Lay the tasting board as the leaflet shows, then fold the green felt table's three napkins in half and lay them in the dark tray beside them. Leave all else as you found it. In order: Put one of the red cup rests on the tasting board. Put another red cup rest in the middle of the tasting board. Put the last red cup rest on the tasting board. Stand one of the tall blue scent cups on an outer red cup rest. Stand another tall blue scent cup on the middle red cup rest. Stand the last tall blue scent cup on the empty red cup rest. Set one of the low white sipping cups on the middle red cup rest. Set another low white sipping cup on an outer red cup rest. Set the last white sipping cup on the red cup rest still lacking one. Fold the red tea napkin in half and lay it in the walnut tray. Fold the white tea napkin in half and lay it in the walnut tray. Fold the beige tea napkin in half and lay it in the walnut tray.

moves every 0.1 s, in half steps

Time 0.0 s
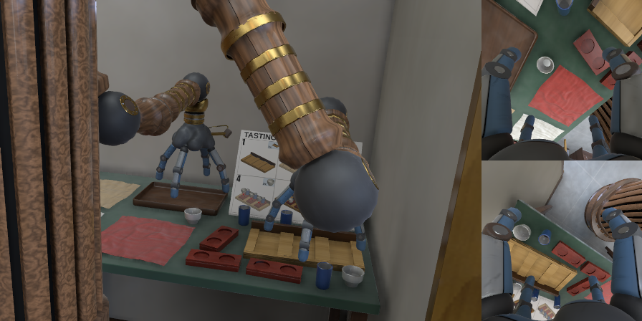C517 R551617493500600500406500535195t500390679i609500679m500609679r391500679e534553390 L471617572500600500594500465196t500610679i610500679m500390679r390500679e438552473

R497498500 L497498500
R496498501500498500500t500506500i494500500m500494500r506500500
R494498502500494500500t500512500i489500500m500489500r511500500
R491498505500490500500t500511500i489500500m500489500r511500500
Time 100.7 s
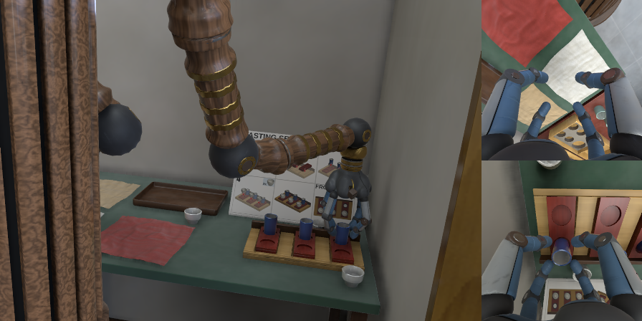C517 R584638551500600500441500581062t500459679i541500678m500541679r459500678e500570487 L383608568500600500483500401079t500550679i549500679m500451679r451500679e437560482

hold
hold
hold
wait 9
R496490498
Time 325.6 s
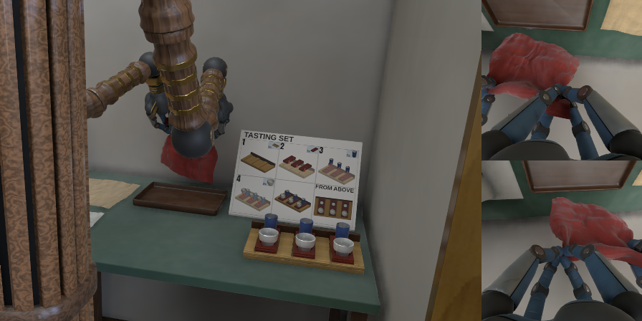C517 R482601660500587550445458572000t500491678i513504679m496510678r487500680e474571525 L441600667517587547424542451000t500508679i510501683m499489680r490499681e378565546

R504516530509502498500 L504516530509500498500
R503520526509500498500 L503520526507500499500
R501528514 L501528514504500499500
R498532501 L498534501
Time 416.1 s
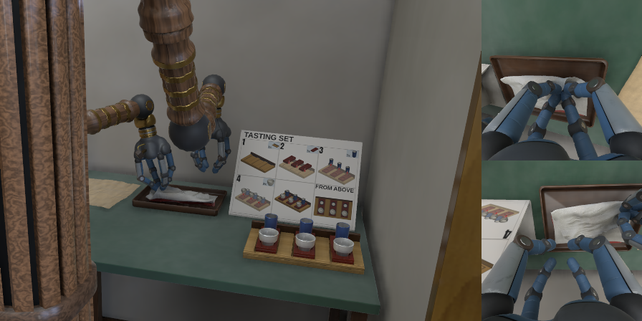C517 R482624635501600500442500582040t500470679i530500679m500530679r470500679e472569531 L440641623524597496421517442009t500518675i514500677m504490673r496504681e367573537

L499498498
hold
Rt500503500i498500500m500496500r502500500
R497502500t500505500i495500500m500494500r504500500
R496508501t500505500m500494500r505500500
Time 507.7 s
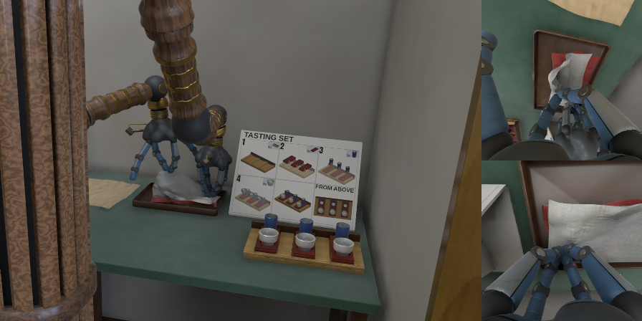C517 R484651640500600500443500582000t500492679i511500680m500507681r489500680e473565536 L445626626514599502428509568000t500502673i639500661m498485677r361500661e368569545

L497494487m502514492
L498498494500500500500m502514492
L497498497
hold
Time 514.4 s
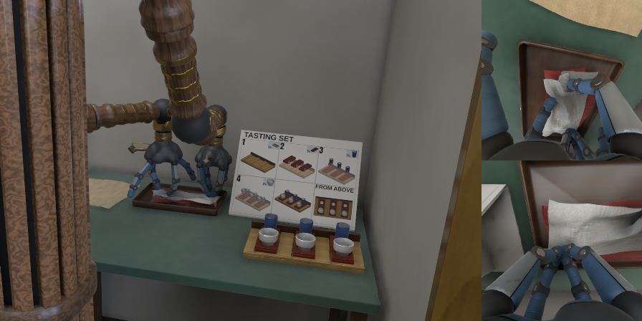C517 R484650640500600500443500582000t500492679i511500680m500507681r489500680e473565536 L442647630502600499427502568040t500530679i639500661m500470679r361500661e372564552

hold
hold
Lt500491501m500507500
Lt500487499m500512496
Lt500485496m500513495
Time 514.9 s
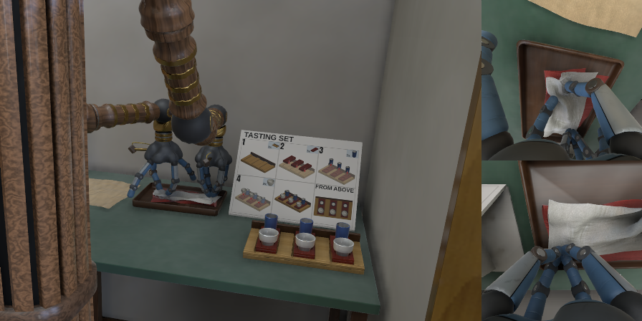C517 R484650640500600500443500582000t500492679i511500680m500507681r489500680e473565537 L442647630502600499427502568022t500520679i639500661m500478677r361500661e372564552

Lt500481493m500513494
Lt500482492m500512495
Lt500483491m500511495
Lt500485491m500511495
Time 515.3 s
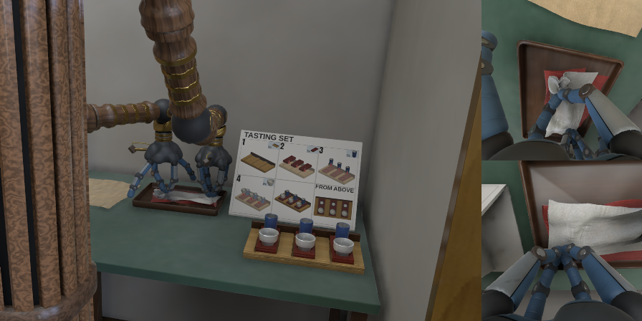C517 R484650640500600500443500582000t500492679i511500680m500507681r489500680e473565537 L442647630502600499427502568000t500502672i639500661m500488673r361500661e372564552

Lt500487492m500511494
hold
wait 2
L497492500
L495488504
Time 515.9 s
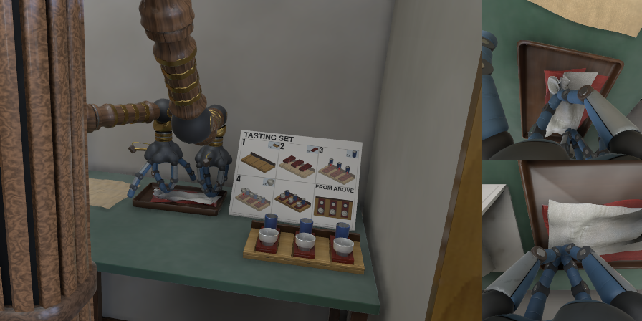C517 R484650640500600500443500582000t500492679i511500680m500507681r489500680e473565537 L442647630502600499427502568000t500501672i639500661m500487674r361500661e372564552

L495486507
L497486505
L497486505
L497488505
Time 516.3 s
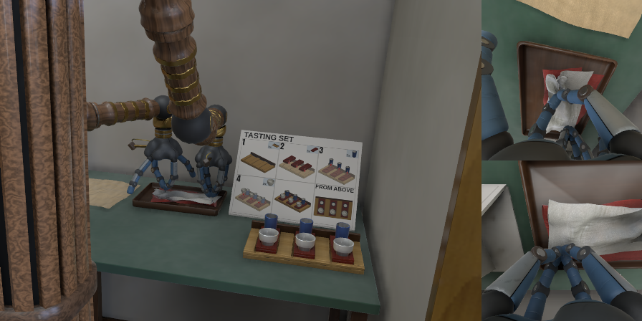C517 R484650640500600500443500582000t500492679i511500680m500507681r489500680e473565537 L441644632502600499427502568000t500501672i639500661m500487674r361500661e372563553

L497492503
hold
hold
Lt500510503m500490503
R499498498 Lt500510501m500491502
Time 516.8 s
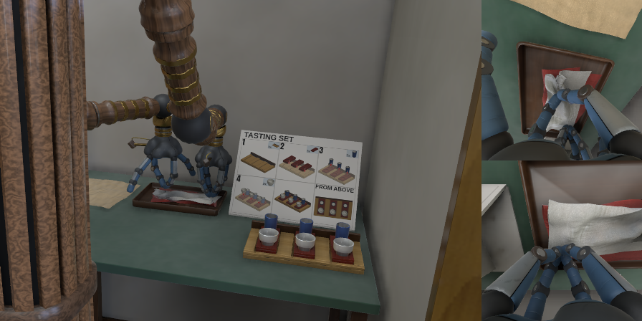C517 R484650640500600500443500582000t500492679i511500680m500507681r489500680e473565536 L441643632502600499427502568000t500502672i639500661m500486674r361500661e372563553

Lt500510501m500491503
Lt500512502m500490503
Lt500515504m500489503
Lt500517505
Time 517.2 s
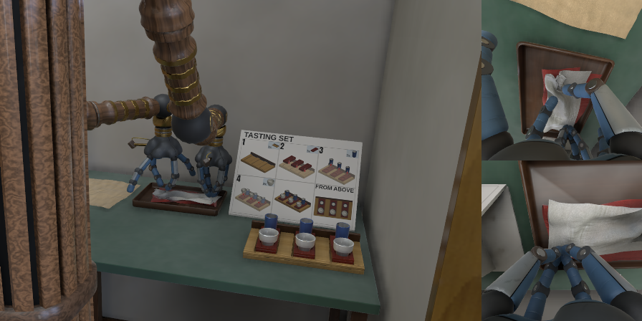C517 R484650640500600500443500582000t500492679i511500680m500507681r489500680e473565537 L441643632502600499427502568026t500518675i639500661m500473678r361500661e372563553

Lt500514504
Lt500508502
hold
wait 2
Lt500493500m500507500
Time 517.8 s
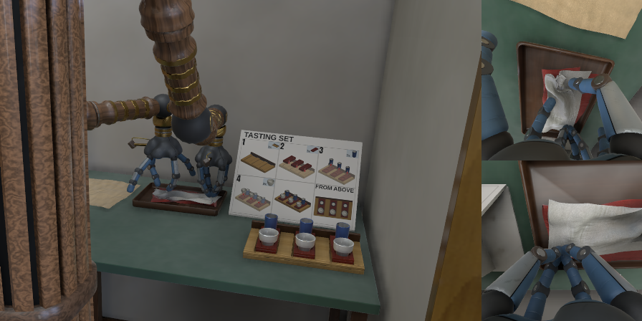C517 R484650640500600500443500582000t500492679i511500680m500507681r489500680e473565537 L441643632502600499427502568045t500532679i639500661m500468679r361500661e372563553

hold
hold
hold
hold
hold
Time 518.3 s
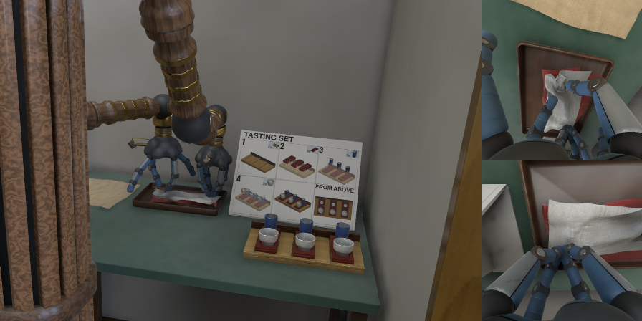C517 R484650640500600500443500582000t500492679i511500680m500507681r489500680e473565537 L441643632502600499427502568031t500525679i639500661m500475679r361500661e372563553

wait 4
L497500497
L495502497
L492504493
L494506492
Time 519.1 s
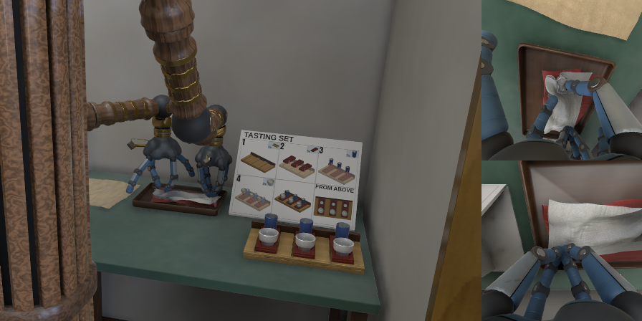C517 R484650640500600500443500582000t500492679i511500680m500507681r489500680e473565537 L440644632502600499427502568031t500525679i639500661m500475679r361500661e372564553

L494508492
L494508492
L495508494
L496508495
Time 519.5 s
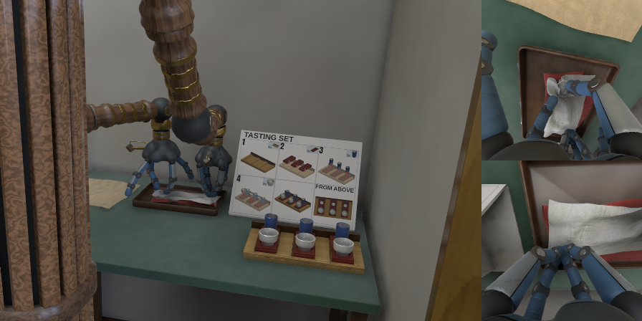C517 R484650640500600500443500582000t500492679i511500680m500507681r489500680e473565537 L440646631502600499427502568031t500525679i639500661m500475679r361500661e371565552

L496508495
L497508497
L499506498
L499504498
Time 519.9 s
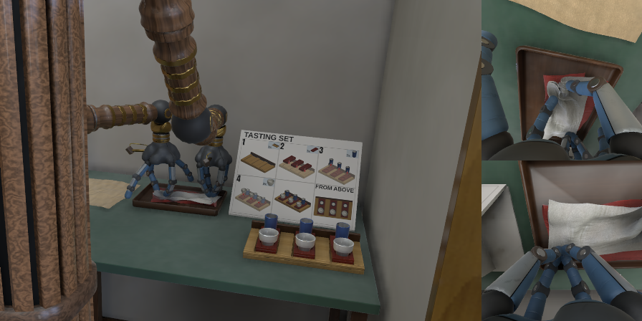C517 R484650640500600500443500582000t500492679i511500680m500507681r489500680e473565537 L439648630502600499427502568031t500525679i639500661m500475679r361500661e371565552

hold
L497500497
hold
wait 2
L499500498
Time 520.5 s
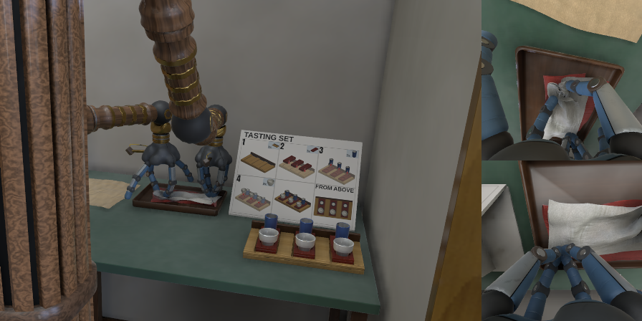C517 R484650640500600500443500582000t500492679i511500680m500507681r489500680e473565537 L439649630502600499427502568031t500525679i639500661m500475679r361500661e371565551

hold
L499500498
hold
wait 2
Lt500488499m500508500
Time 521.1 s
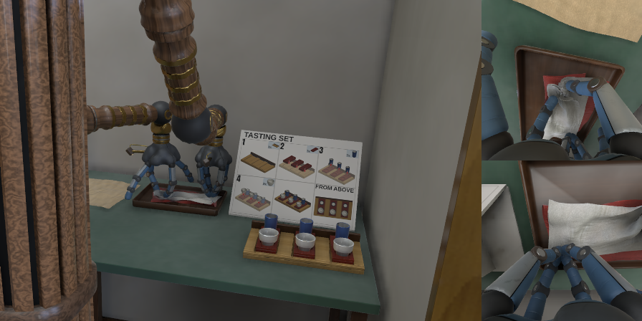C517 R484650640500600500443500582000t500492679i511500680m500507681r489500680e473565537 L440649630502600499427502568030t500525679i639500661m500475679r361500661e371565552

Lt500484496m500515493
Lt500483494m500515493
Lt500480490m500515492
Lt500481489m500513492
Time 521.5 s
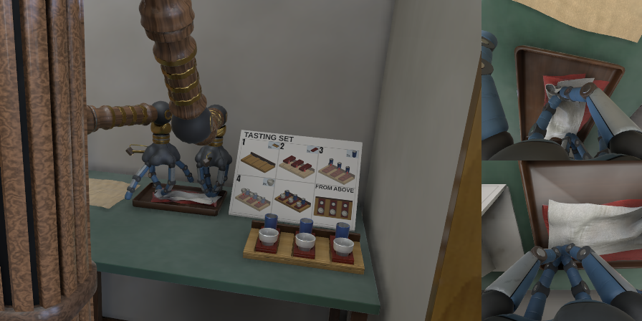C517 R484650640500600500443500582000t500492679i511500680m500507681r489500680e473565537 L440649630502600499427502568000t500507675i639500661m500488674r361500661e371565552

Lt500482489m500513492
Lt500483489
Lm500513492
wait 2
L499496498
L499492498
L497490500
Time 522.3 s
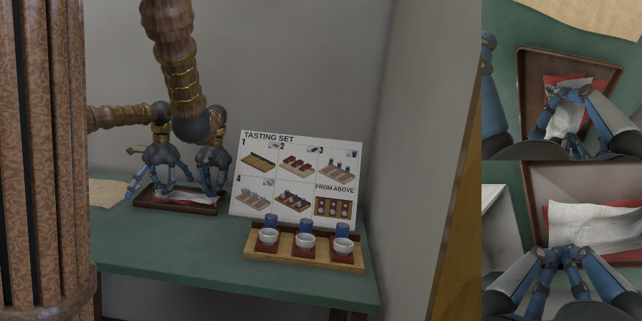C517 R484650640500600500443500582000t500492679i511500680m500507681r489500680e473565537 L440649630502600499427502568000t500505675i639500661m500486675r361500661e371565552

L496488501
L497486503
L497484505
L495486509
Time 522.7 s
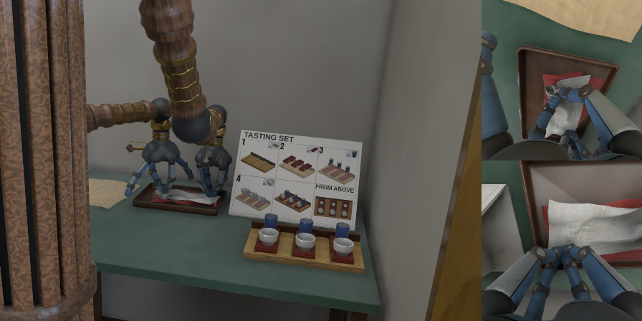C517 R484650640500600500443500582000t500492679i511500680m500507681r489500680e473565537 L439646631502600499427502568000t500505675i639500661m500486675r361500661e371564552

L493490511
L495492509
L498494510
L496494508
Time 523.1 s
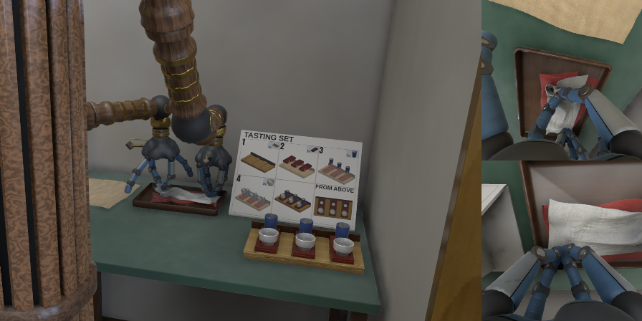C517 R484650640500600500443500582000t500492679i511500680m500507681r489500680e473565537 L439645634502600499427502568000t500505675i639500661m500486675r361500661e371563554

L497494505
hold
hold
hold
L498500494
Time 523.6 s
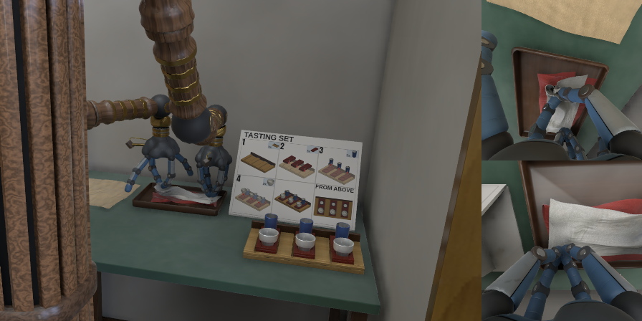C517 R484650640500600500443500582000t500492679i511500680m500507681r489500680e473565537 L438644635502600499427502568000t500505675i639500661m500486675r361500661e371563554

L497500493
L497500490
L499498486
L498500481
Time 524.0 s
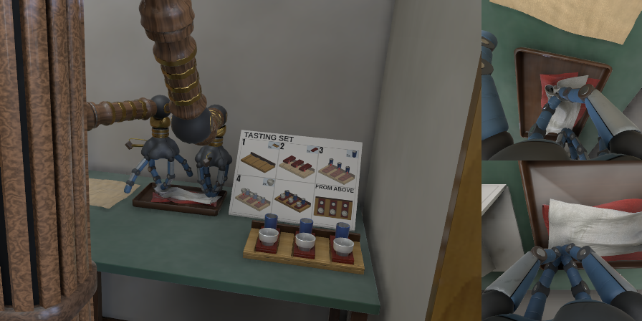C517 R484650640500600500443500582000t500492679i511500680m500507681r489500680e473565537 L438645633502600499427502568000t500505675i639500661m500486675r361500661e371564553

L498502478
L498502478
L498500478
L498502478
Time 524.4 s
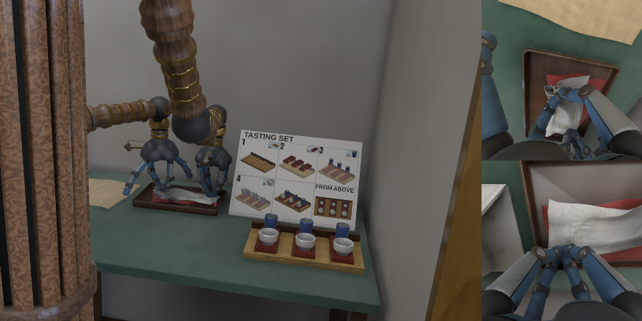C517 R484650640500600500443500582000t500492679i511500680m500507681r489500680e473565537 L438645629502600499427502568000t500505675i639500661m500486675r361500661e369566549

L498504478
L499504480
L501506482
L502508483
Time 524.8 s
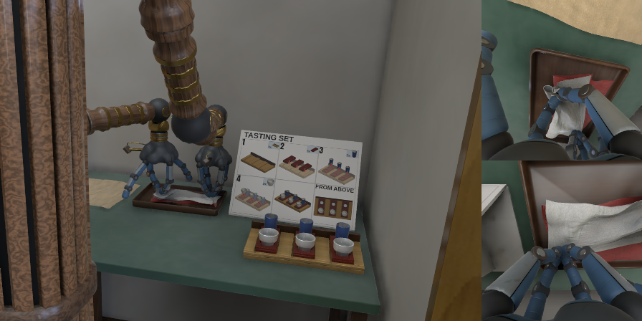C517 R484650640500600500443500582000t500492679i511500680m500507681r489500680e473565537 L439646625502600499427502568000t500505675i639500661m500486675r361500661e368568547

L502508486
L501504489
L500502490
hold
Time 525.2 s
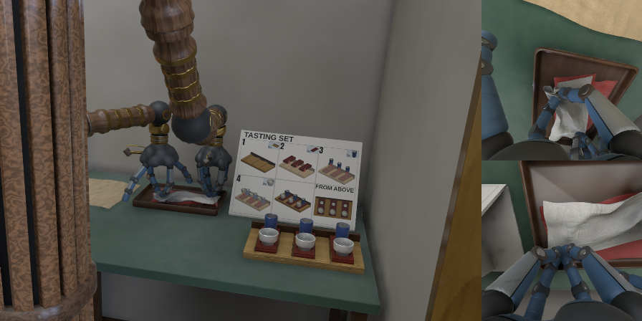C517 R484650640500600500443500582000t500492679i511500680m500507681r489500680e473565537 L439648622502600499427502568000t500505675i639500661m500486675r361500661e368569545

hold
hold
L497498503
L497498505
L496498508
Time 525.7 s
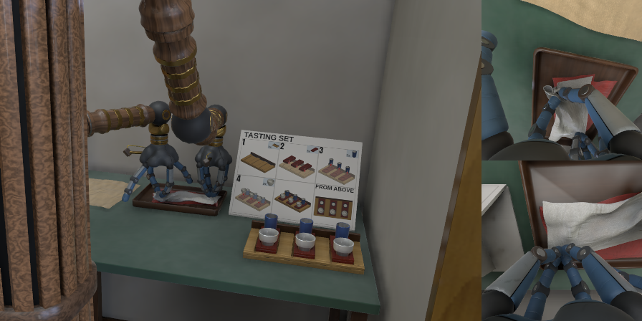C517 R484650640500600500443500582000t500492679i511500680m500507681r489500680e473565537 L439648623502600499427502568000t500505675i639500661m500486675r361500661e368569546

L496498511
L496496514
L495496517
L497498518
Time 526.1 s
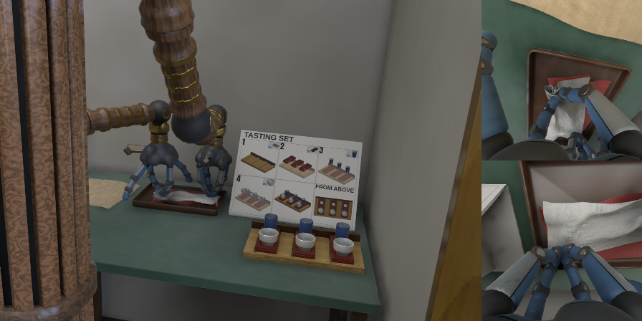C517 R484650640500600500443500582000t500492679i511500680m500507681r489500680e473565537 L439648626502600499427502568000t500505675i639500661m500486675r361500661e369567548

L495498519
L495496519
L495498517
L495500517
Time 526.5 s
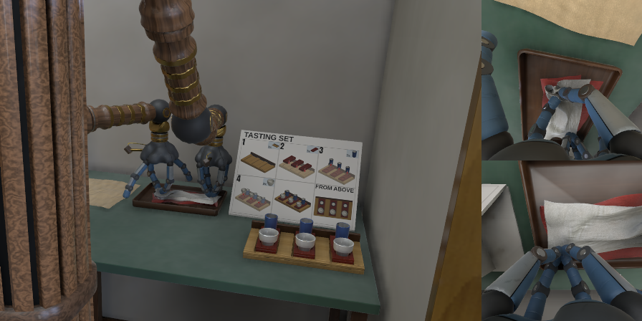C517 R484650640500600500443500582000t500492679i511500680m500507681r489500680e473565537 L438648631502600499427502568000t500505675i639500661m500486675r361500661e370565551

L494500518
L495500517
L497500512
L498498510
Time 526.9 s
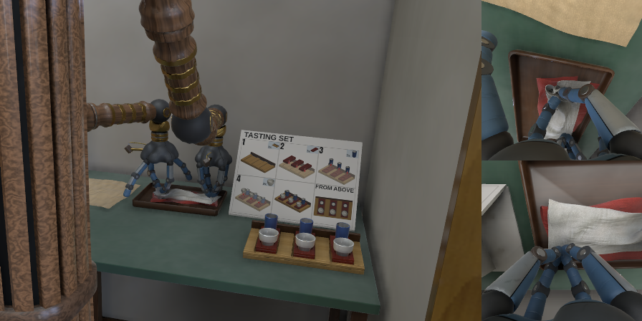C517 R484650640500600500443500582000t500492679i511500680m500507681r489500680e473565537 L438648634502600499427502568000t500505675i639500661m500486675r361500661e371563554

L497498505
hold
L499498498
L499498498
hold
Lt500502498m500491504
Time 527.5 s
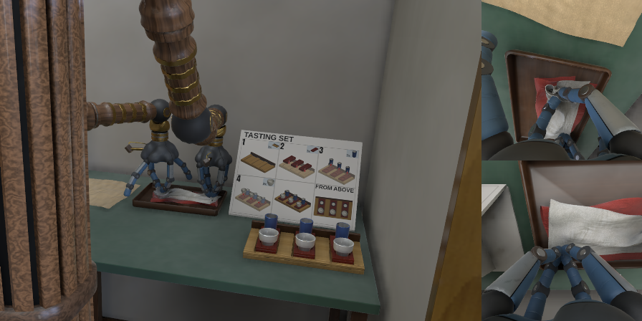C517 R484650640500600500443500582000t500492679i511500680m500507681r489500680e473565537 L437648635502600499427502568000t500506675i639500661m500486675r361500661e371562555

Lt500509500m500491502
Lt500510500m500491502
Lt500513503m500491502
Lt500516504m500491502
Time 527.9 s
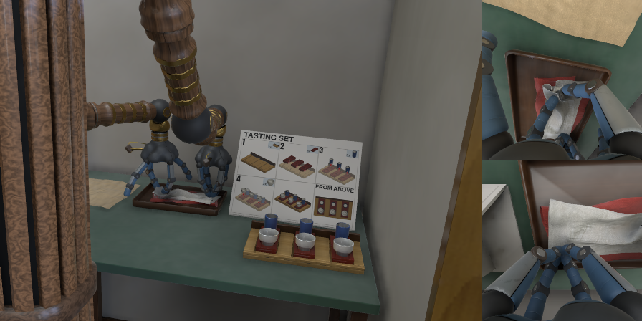C517 R484650640500600500443500582000t500492679i511500680m500507681r489500680e473565537 L437648635502600499427502568023t500518676i639500661m500475678r361500661e371562555

Lt500514504
Lt500509502
hold
hold
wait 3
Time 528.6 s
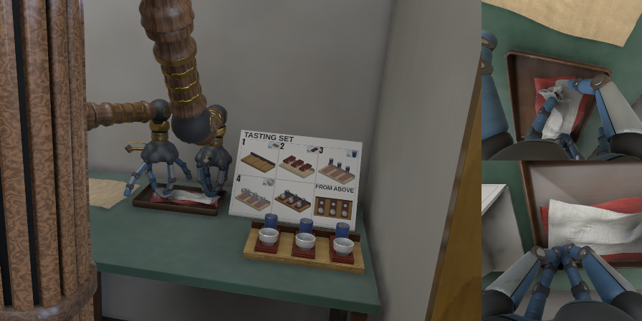C517 R484650640500600500443500582000t500492679i511500680m500507681r489500680e473565537 L437648635502600499427502568040t500530679i639500661m500470679r361500661e371562555

L499494498
L499488498
L497482500
L497478500
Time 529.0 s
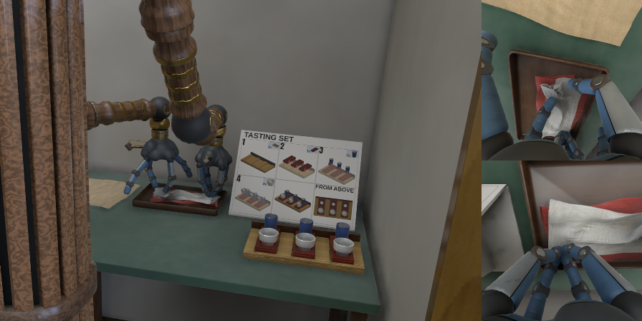C517 R484650640500600500443500582000t500492679i511500680m500507681r489500680e473565537 L437646636502600499427502568040t500530679i639500661m500470679r361500661e371562555

L498474501
L501470504500498500500
L503476510504488499500
L507484518506476498500
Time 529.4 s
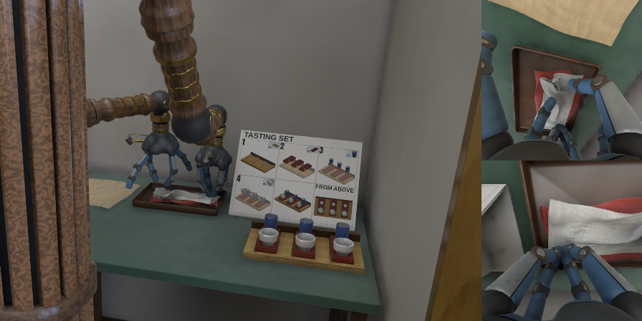C517 R484650640500600500443500582000t500492679i511500680m500507681r489500680e473565537 L438641638502600501423501563040t500530679i639500661m500470679r361500661e371562555

L507492518506474498500
L505494516506480498500
L503496510506486498500
L502496509504490499500
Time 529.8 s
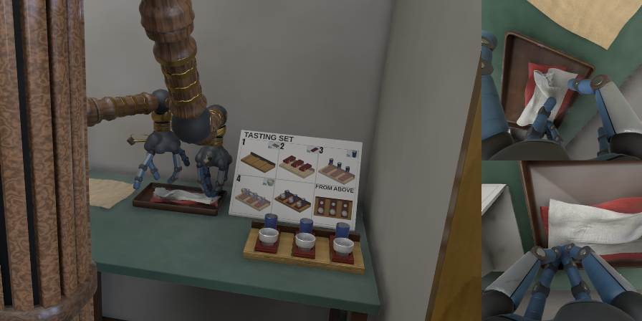C517 R484650640500600500443500582000t500492679i511500680m500507681r489500680e473565537 L440640641503600505414500551040t500530679i639500661m500470679r361500661e372561556

R497498497 L501496504502494499500
hold
hold
Lt500513500i492500506m500493499r508500506
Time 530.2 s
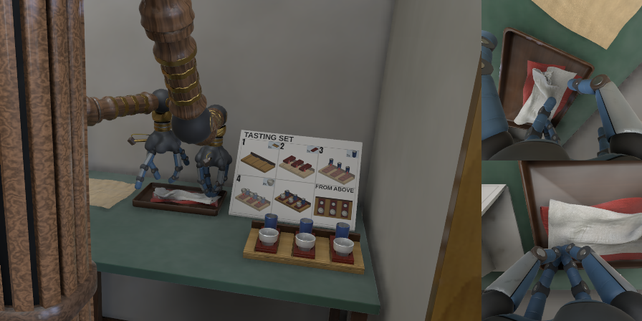C517 R484650640500600500443500582000t500492679i511500680m500507681r489500680e473565536 L440640642504600506413500550041t500530679i639500661m500470679r361500661e373561556

Lt500515501i488500508m500491500r513500508
Lt500525505i485500509m500484504r515500509
Lt500525504i485500509m500484505r516500509
Lt500526503i484500508m500484504r516500508
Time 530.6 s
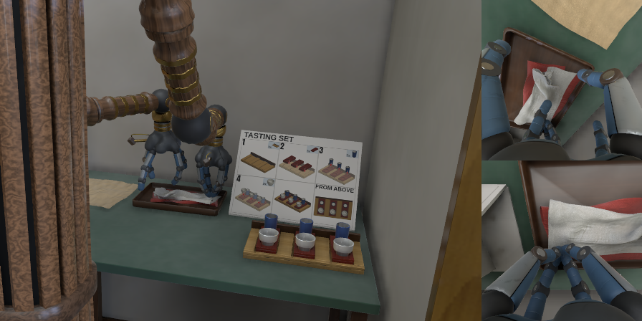C517 R484650640500600500443500582000t500492679i511500680m500507681r489500680e473565536 L440640642504600506413500550088t500560683i622500672m500453682r379500672e373561556

Lt500526500i484500507m500483503r516500507
Lt500526498i484500506m500483502r516500506
Lt500526496i483500505m500483501r517500505
Lt500526494i483500504m500483500r515500504
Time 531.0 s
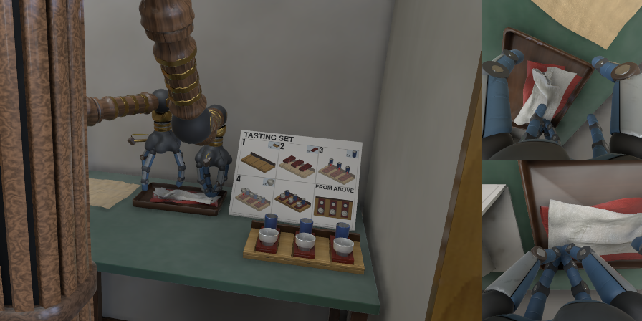C517 R484650640500600500443500582000t500492679i511500680m500507681r489500680e473565536 L440640642504600506413500550142t500594681i601500680m500432685r399500680e373561556

Lt500525492i483500504m500483499r514500504
Lt500525490i484500503m500483499r511500503
Lt500523489i485500502m500483498r511500503
Lt500516492i486500502m500483497r511500503
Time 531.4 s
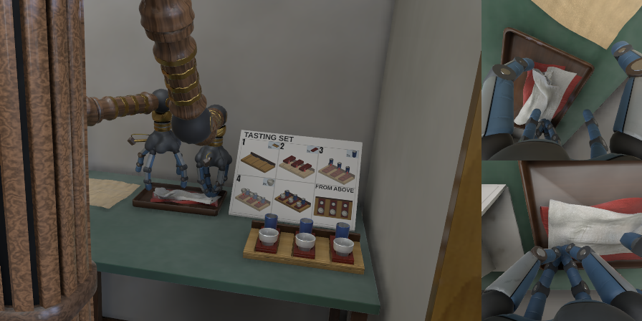C517 R484650640500600500443500582000t500492679i511500680m500507681r489500680e473565536 L440640642504600506413500550194t500625669i582500683m500412683r414500684e373561556

Lt500511495i488500502m500483497r511500503
Lt500507497i489500502m500483496r512500502
Lt500506497i489500502m500483495r513500502
Lt500507496i488500501m500484494r513500501
